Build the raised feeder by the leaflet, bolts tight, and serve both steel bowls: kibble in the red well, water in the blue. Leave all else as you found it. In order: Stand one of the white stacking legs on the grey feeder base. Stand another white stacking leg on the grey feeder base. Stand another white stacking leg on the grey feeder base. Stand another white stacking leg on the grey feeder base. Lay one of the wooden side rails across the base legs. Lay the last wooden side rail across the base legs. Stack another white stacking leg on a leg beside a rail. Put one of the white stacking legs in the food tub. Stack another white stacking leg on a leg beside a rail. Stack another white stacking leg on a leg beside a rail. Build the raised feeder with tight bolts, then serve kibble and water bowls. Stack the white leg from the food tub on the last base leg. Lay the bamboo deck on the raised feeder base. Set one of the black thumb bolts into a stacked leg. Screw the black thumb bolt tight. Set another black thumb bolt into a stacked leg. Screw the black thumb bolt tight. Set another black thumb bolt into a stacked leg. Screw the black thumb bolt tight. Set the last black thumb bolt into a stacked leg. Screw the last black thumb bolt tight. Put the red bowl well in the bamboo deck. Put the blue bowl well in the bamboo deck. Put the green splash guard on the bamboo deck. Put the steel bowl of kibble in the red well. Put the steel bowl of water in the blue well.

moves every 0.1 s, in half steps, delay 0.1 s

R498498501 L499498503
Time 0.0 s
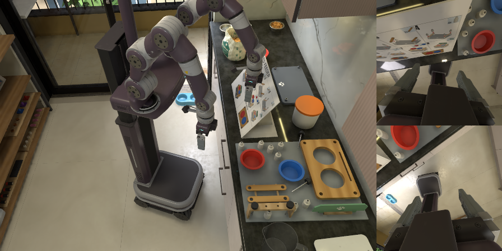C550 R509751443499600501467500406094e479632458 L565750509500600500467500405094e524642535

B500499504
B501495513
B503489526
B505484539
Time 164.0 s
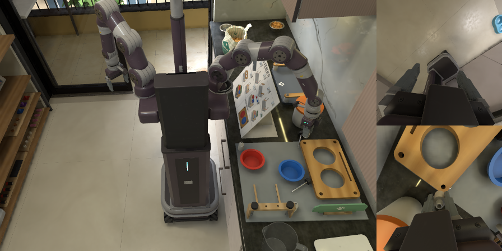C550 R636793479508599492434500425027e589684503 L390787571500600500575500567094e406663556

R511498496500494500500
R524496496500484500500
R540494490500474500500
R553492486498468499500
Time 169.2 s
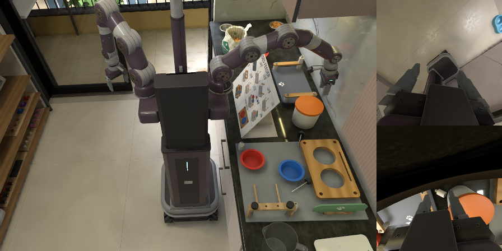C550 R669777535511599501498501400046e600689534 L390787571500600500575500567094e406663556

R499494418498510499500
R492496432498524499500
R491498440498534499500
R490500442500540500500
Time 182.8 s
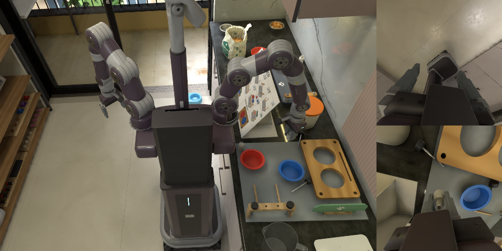C550 R612786472500600500546500411026e577669475 L392787521500600500575500567094e408663506

R561444576
R560444579
R548452585503506499500
R532460595504512502500
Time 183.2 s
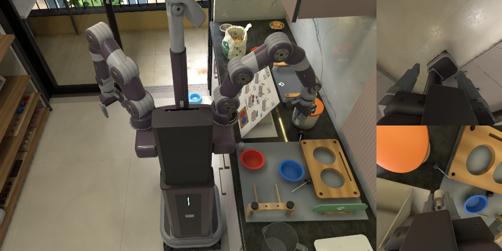C550 R624775489500600499547499412026e577666483 L392787521500600500575500567094e408663506

R515472604504520502500
R506482609502526501500
R518492606503528499500
R538502602503528499500
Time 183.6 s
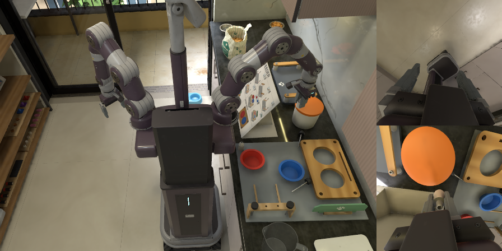C550 R628770511499600499533500406026e578667493 L392787521500600500575500567094e408663506

R553510598502526501500
R556512595503522499500
R537520595503510499500
R509530597503494499500
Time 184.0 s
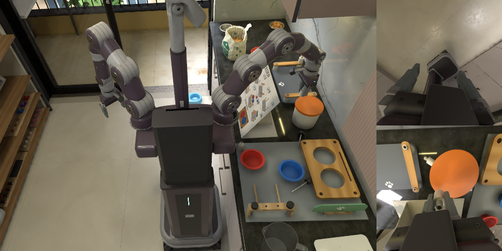C550 R638772531498600499517500401026e585676504 L392787521500600500575500567094e408663506

R480536597503480499500
R462538588503472499500
R464530567503474499500
R474522545503480499500
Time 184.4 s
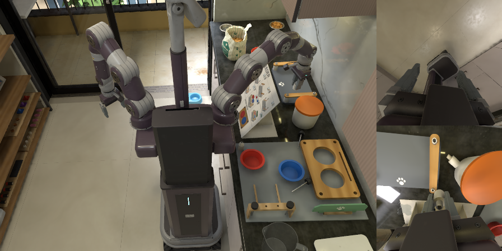C550 R633780551498600499531500405026e587684516 L392787521500600500575500567094e408663506

R487510523
hold
hold
hold
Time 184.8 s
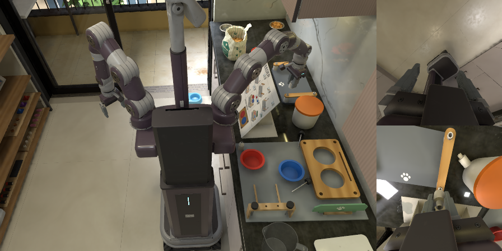C550 R631782555499600500537501407026e586686520 L392787521500600500575500567094e408663506

hold
hold
R498498495
hold
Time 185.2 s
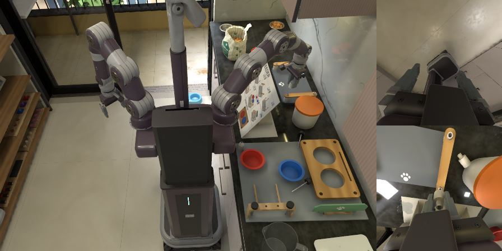C550 R631782555499600500537501407026e586686520 L392787521500600500575500567094e408663506

hold
hold
R494516495
R488534492
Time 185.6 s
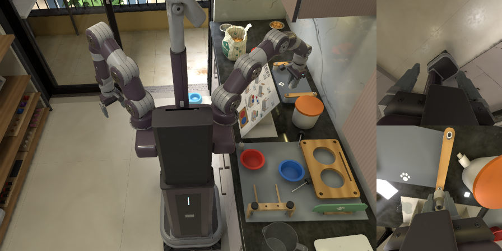C550 R631782555499600500537501407026e586686519 L392787521500600500575500567094e408663506

R486544491
R490542493499500497500
R495532496
R498522499
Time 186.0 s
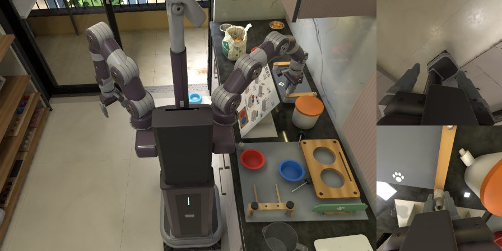C550 R629792553499600500537500407026e587689520 L392787521500600500575500567094e408663506

R498520499
R498518499
R499510497
hold
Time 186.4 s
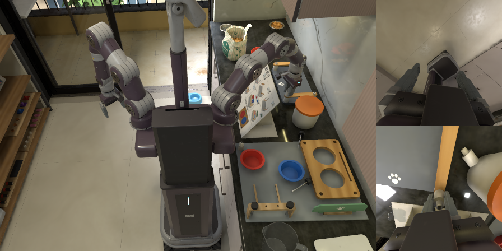C550 R629796553500600500537500407026e588692521 L392787521500600500575500567094e408663506

hold
R499498497500500500520
R499494497
R499476497
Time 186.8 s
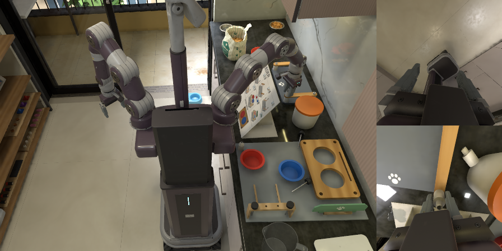C550 R629796553500600500537500407045e588692521 L392787521500600500575500567094e408663506

R499456497
R498438495
R496432489
R494440471499508502500
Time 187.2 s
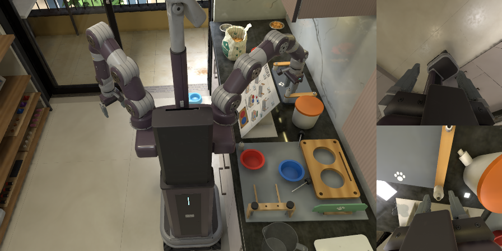C550 R629786553500600500537500407046e586687520 L392787521500600500575500567094e408663506

R492452452499516502500
R487464439500520500500
R486474431500522500500
R485478429499522502500
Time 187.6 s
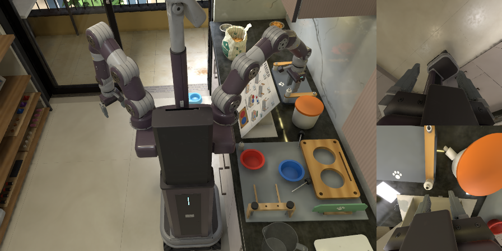C550 R627777543500600500526500404046e582678513 L392787521500600500575500567094e408663506

R487478430499522502500
R484478431499524502500
R483476432498524499500
R480470435498524499500
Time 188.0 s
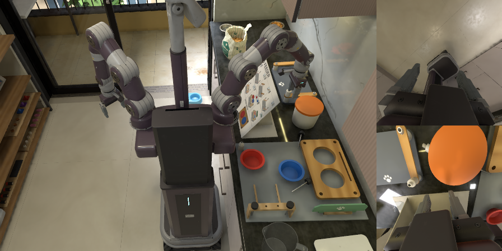C550 R624773528499600501510501400046e578671504 L392787521500600500575500567094e408663506

R476464438499524502500
R472458442499522502500
R469454450497520501500
R467450458497518501500
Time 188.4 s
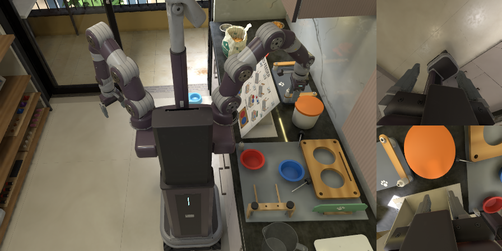C550 R620765516500600501493501400046e572664496 L392787521500600500575500567094e408663506

R466446464499518502500
R464444465499518502500
R462444469500516500500
R459448478500510500500
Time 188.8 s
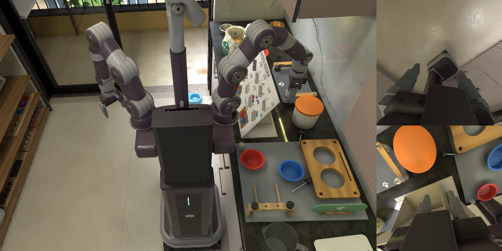C550 R613754508500600501480500402046e561657490 L392787521500600500575500567094e408663506

R453454491
R453464506499490502500
R455476521499476502500
R453488533499468502500e470488499
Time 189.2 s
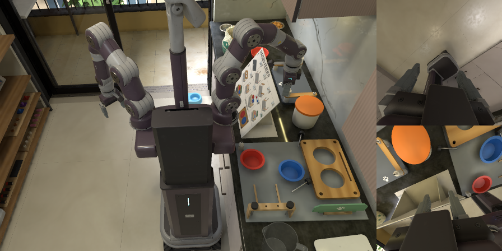C550 R603745508500600501482501402046e548653486 L391787521500600500575500567094e408663506

R453494544499464502500
R453504548499460502500
R453512548500458500500
R455518543502458501500
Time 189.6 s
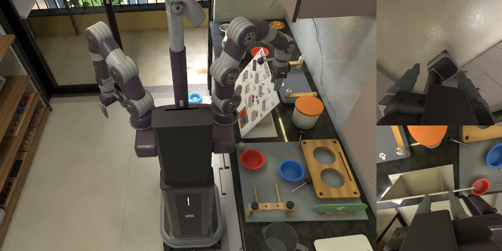C550 R593745516500600499509499400046e543651486 L391787521500600500575500567094e407663507

R460522537502460501500
R467526533502462501500
R468532531501462503500
R466538530501462503500
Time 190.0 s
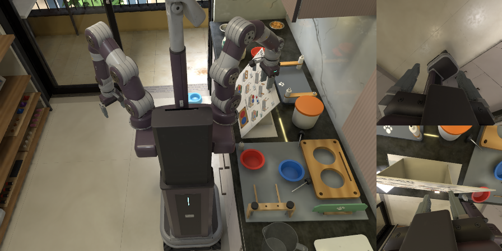C550 R585750524500600500537500407046e542652487 L391787521500600500575500567094e407663507

R465544532502460501500
R465544532502460501500
R463544531500460500500
R463544531500460500500
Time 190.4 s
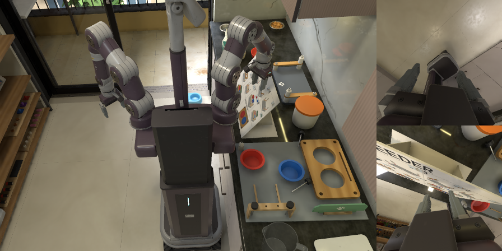C550 R577759530500600499561500421046e544653492 L391787521500600500575500567094e407663507

R463544531502460501500
R463546531502460501500
R465546532502460501500
R464544534502460501500
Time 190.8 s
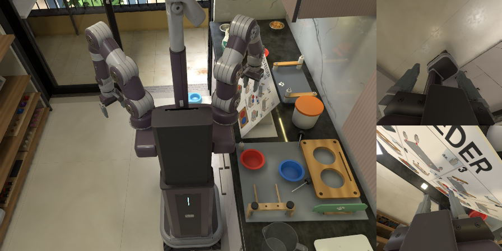C550 R570769536500600499581499442046e546656499 L391787521500600500575500567094e407663507

R465542532502462501500
R468536525502468501500
R477528520502474501500
R486516511
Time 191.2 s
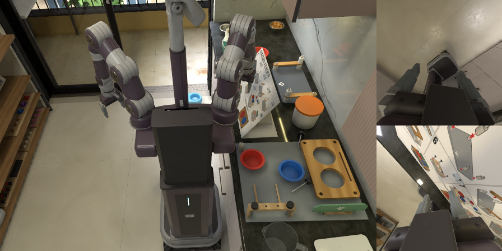C550 R563777542500600499593500463046e547660508 L391787521500600500575500567094e407663507

R495506502502494501500
hold
R501498498
hold
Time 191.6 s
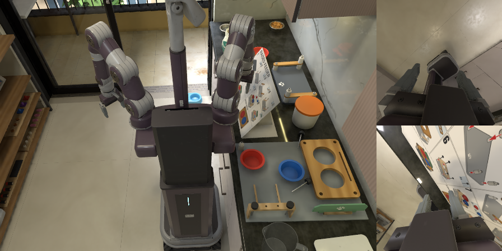C550 R562778543500600500595500468046e547661510 L391787521500600500575500567094e407663507

hold
R502500501
hold
hold
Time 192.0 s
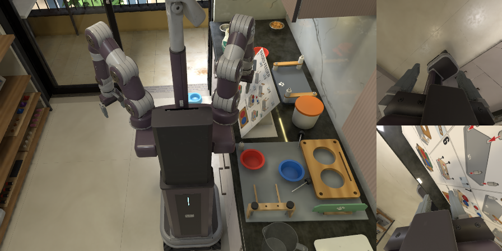C550 R562778543500600500595500468046e547661510 L391787521500600500575500567094e407663507

hold
B497500500
B488500500
B476500500
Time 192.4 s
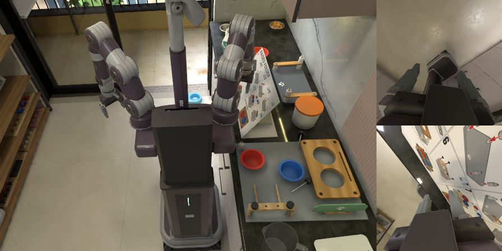C550 R562779543500600500595500468046e547661510 L391787520500600500575500567094e407663506

B463500500
B452500500
B444500500
R501498498 B439500500
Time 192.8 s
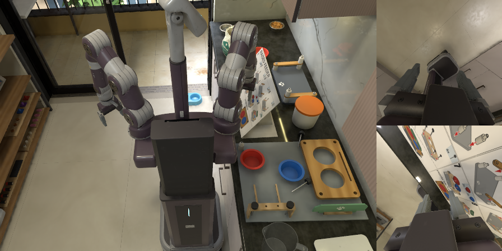C550 R562778526500600500595500468046e547661495 L392787503500600500575500567094e408662491

B435500500
B435500500
B438499501
B443499501
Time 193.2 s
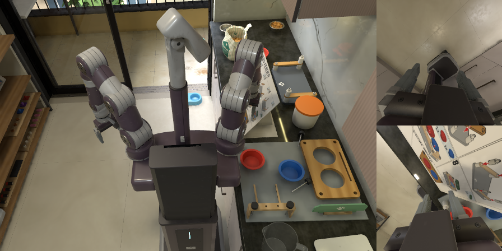C550 R563778499500600500595500468046e548661469 L393787476500600500575500567094e408663465

B451500500
B462500500
B474500500
B487500500
